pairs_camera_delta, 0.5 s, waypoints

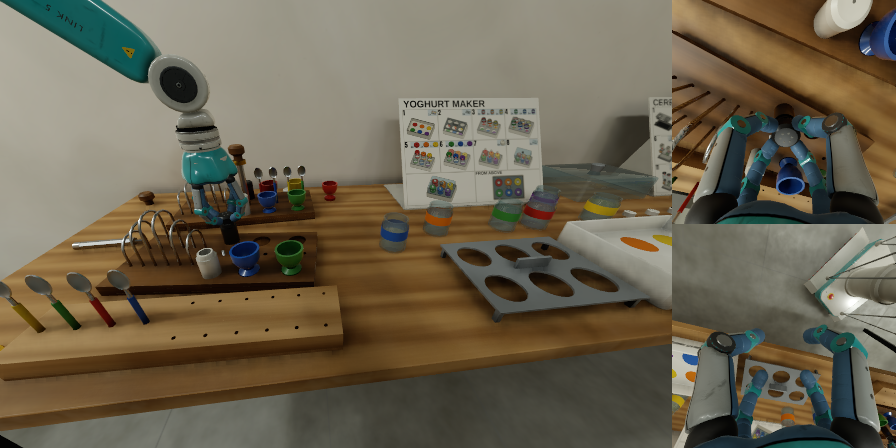R 400 44 110, 0 86 51, -92 -20 33, 59, tips 0 -36 123, 36 0 123, 0 36 123, -36 0 123. L -213 -16 440, 2 85 53, 24 -52 82, 24, tips 0 21 121, 18 0 120, 0 -17 120, -20 0 120. Base. Head 24 30. Camera 285, 0 -86 -50

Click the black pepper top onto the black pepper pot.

R: position x=-1 y=+0 z=-1 grip=+1 thumb thumb_x=+0 thumb_y=+0 thumb_z=+0 index index_x=+0 index_y=+0 index_z=+0 middle middle_x=+0 middle_y=+0 middle_z=+0 ring ring_x=+0 ring_y=+0 ring_z=+0 | L: position x=+0 y=+8 z=+5 grip=-14 thumb thumb_x=+0 thumb_y=-19 thumb_z=-10 index index_x=-24 index_y=+2 index_z=-15 middle middle_x=-2 middle_y=+23 middle_z=-14 ring ring_x=+27 ring_y=+2 ring_z=-17 | base forward=-1 left=+0 turn_left=+0.0 | head pan=-0.1 tilt=+0.0
